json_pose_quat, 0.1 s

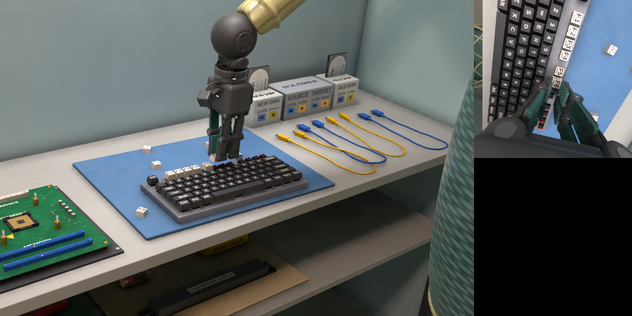R 663 8 68, 1 0 -100, 98 -20 0, 15. Base. Camera -138 889 616, 59 -68 -43, -73 -68 8
{"arm": {"position": [0.663, 0.008, 0.068], "rotation": [0.000, -0.774, -0.633, -0.004], "gripper": 0.015}, "base": [0.000, 0.000, 0.000]}

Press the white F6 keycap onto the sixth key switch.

{"arm": {"position": [0.664, 0.007, 0.062], "rotation": [-0.002, -0.774, -0.633, 0.001], "gripper": 0.008}}
